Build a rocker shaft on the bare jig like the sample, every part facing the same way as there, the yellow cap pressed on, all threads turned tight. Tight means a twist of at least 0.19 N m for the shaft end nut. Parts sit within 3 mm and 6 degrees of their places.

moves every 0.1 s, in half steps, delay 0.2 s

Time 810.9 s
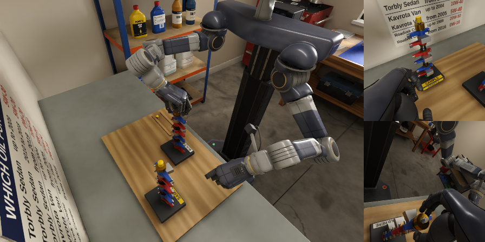C546 R497631389500600500599500489037t515521625i524573625m506573625r490540566l478539559e470603460 L533656337479588542589500545023t516480606i517427607m506456574r490459566l479461560e631648355

Rt500501500i500495500m500495500
Ri500498500m500495500
Rt501505499m500498499
Rt501511497i499497499m500498498r500500498l500500498
Rr500500497l501500497
R502500504500510500500i499496499m500496499
R502498504500548500500r500500497l501501498e484506545
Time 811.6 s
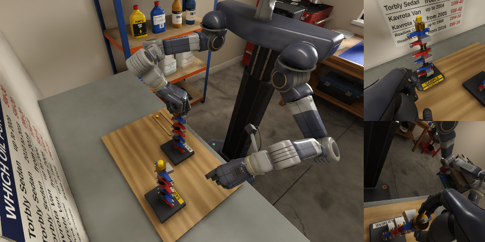C546 R497631389500600500599500489026t515526624i524567626m506567625r490540565l478539558e470603460 L533656337479588542589500545023t516480606i517427607m506456574r490459566l479461560e631648355

R502498504499588502500r500500497l500500498
R502498504499606502500t502510498l500500498e477502592
R500498503498606499500t502511498i499495499r499500497l500500498
R500498503498602499500t503512498m500495498l500501498e490466570
R502498501500596500500i499494499r500501497l500501498
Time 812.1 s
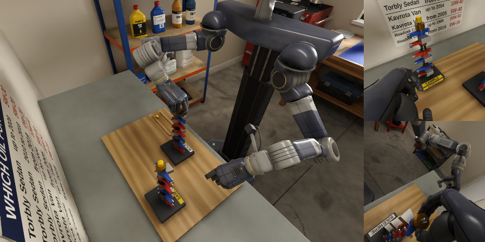C546 R497631389499600500579501438025t514526624i524567625m507566625r491540561l479540555e466604475 L533656337479588542589500545023t516480606i517427607m506456574r490459566l479461560e631648355

R502498501500592500500t503512497i499494498l500501498
R502498501498592499500r500501498l500501498
R502500501498594499500m499495498e509446482
R503498500500596500500e506482448
R502498501500600500500r500501499
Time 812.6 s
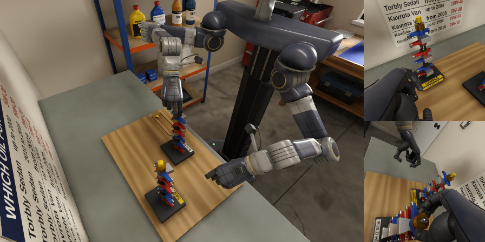C546 R497631389499600501500501400025t514527624i524567625m507566625r490541557l478541552e465591486 L533656337479588542589500545023t516480606i517427607m506456574r490459566l479461560e631648354

R502498501500604500500
R500498500500594500500
R500496500500556500500
hold
R499498502500504500500
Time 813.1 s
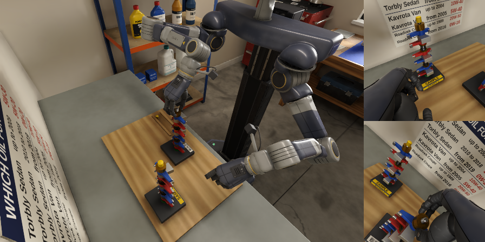C546 R497631389500600500419500442025t514527624i524566625m506566625r490542556l478542551e470583467 L533656337479588542589500545023t516480606i517427607m506456574r490459566l479461560e631648354

hold
hold
R500498500500506500500t502508498i499497499m500497499
R502498501500504500500t501502500i500499500m500499500
R502500501501462498500t500499500i500501500m500501500
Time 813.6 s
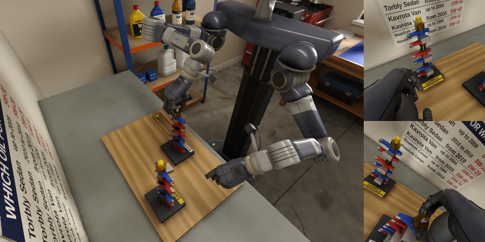C546 R497631389500600500417500445025t514526624i524566625m506566625r490542556l478542551e470583466 L533656337479588542589500545023t516480606i517427607m506456574r490459566l479461560e631648354

R502500501503416500500t500498500i500503500m500503500e471532576
R499500504501400498500t500497500i500504500m500503500e473540587
R498498506500400500500t500497500i500504500m500504500e480542577
R499498504498404499500t500497500r500499501l500499501
R502498501498408499500t501498500m500502500r500497503l500500503e491560533
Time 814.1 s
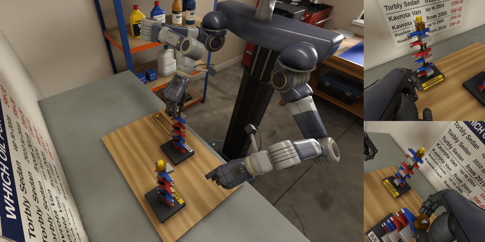C546 R497632389500600501451501413031t514523625i524569625m506569625r490542556l478542551e466588477 L533656337479588542589500545023t516480606i517427607m506456574r490459566l479461560e631648354

R502500501498408499500i500501500m501501500r500499506l500499503
R502500501500406500500t501500500m501501500r500499505l501498506
R500500503500402500500
R500500503500396500500r500500502l500500503e509528437
R500500503500392500500i500501500r500500502l500500502
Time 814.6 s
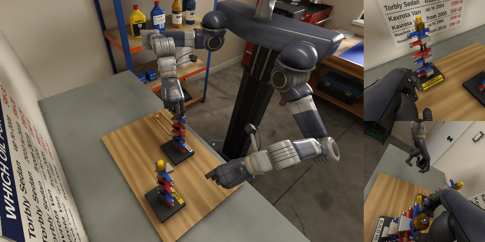C546 R497631389500600500536500407036t514521625i524572625m506572625r490540562l478540555e464603483 L533656337479588542589500545023t516480606i517427607m506456574r490459566l479461560e631648355

R502498501499390502500r500500502e520482413
R502498501499396502500r500500502
R500498503500434500500r500500502
R502498504
hold
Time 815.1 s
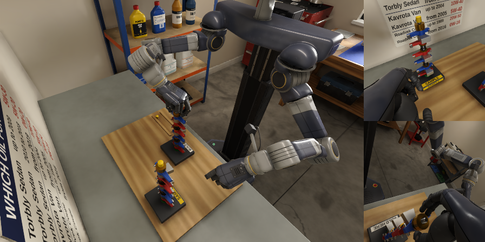C546 R497631389500600500598500479037t515521625i524573625m507573625r490540565l478539559e469604463 L533656337479588542589500545023t516480606i517427607m506456574r490459566l479461560e631648355

hold
hold
hold
Rt500506500i500496500m500495500
hold
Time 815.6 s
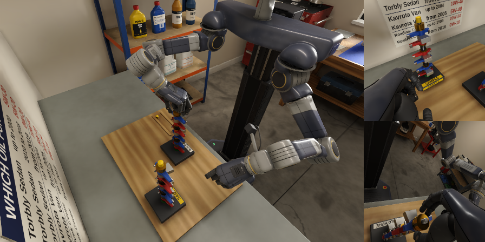C546 R497631389500600500599500489037t515521625i524573625m507573625r490540566l479539559e470604460 L533656337479588542589500545023t516480606i517427607m506456574r490459566l479461560e631648355

Rt500505500m500495500
Rt501500500i500496501m500495500
Rt500499500m500495500
Ri500495500m499500500
R500500503t500502499i500498499m500499499
